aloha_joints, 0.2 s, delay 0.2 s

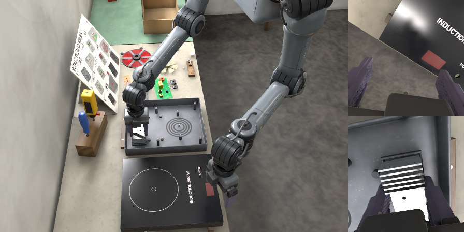R joints 19 -6 -30 50 -13 -69 -33, 450 -20 817, 0 1 -100, 97 -24 -1, 50. L joints -16 -10 32 111 -1 -93 -22, 280 399 935, 0 0 -100, 17 -98 0, 94. Torso joints 647. Base. Camera 595 902 1900, -21 -65 -73, -95 31 0
[-0.274, -0.173, 0.550, 1.941, -0.020, -1.618, -0.379, 1.00, 0.330, -0.110, -0.532, 0.876, -0.232, -1.208, -0.575, 0.53, 0.647, 0.000, 0.000, 0.000]

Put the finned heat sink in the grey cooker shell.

[-0.273, -0.173, 0.550, 1.941, -0.020, -1.618, -0.379, 1.00, 0.351, -0.121, -0.539, 0.810, -0.218, -1.163, -0.576, 0.42, 0.647, 0.000, 0.000, 0.000]
